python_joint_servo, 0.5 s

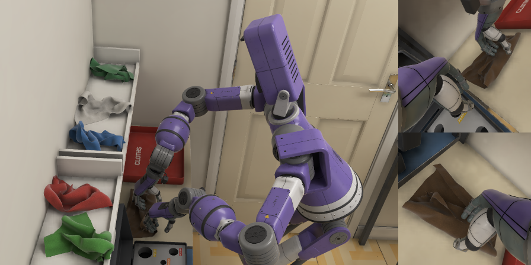R joints 105 17 -99 86 59 -70 73, 515 16 38, -34 -2 -94, 94 6 -34, 46, tips 15 16 125, 22 76 125, 4 77 125, -13 78 122. L joints 101 67 -92 124 46 -49 47, 470 185 104, 0 0 -100, -91 42 0, 25, tips 15 -27 125, 21 -67 125, 4 -67 125, -12 -67 121. Torso joints 375. Base. Camera 472 1266 1305, -7 -80 -59, -100 1 9
right.servo_j([1.834, 0.297, -1.722, 1.500, 1.033, -1.229, 1.275])
right.gripper.move(0.046)
right.move_thumb(0.015, 0.016, 0.125)
right.move_index(0.022, 0.076, 0.125)
right.move_middle(0.004, 0.077, 0.125)
right.move_ring(-0.013, 0.078, 0.122)
left.servo_j([1.767, 1.171, -1.610, 2.169, 0.801, -0.863, 0.819])
left.gripper.move(0.025)
left.move_thumb(0.015, -0.027, 0.125)
left.move_index(0.021, -0.067, 0.125)
left.move_middle(0.004, -0.067, 0.125)
left.move_ring(-0.012, -0.067, 0.121)
torso.move(0.375)
base.move(0.000, 0.000, 0.000)

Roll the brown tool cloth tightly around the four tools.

right.servo_j([1.861, 0.363, -1.721, 1.622, 0.959, -1.240, 1.330])
right.gripper.move(0.032)
right.move_thumb(0.015, 0.024, 0.124)
right.move_index(0.021, 0.071, 0.126)
right.move_middle(0.004, 0.072, 0.125)
right.move_ring(-0.013, 0.069, 0.122)
left.servo_j([1.767, 1.171, -1.610, 2.170, 0.801, -0.864, 0.819])
left.move_index(0.021, -0.067, 0.126)
left.move_ring(-0.013, -0.067, 0.121)
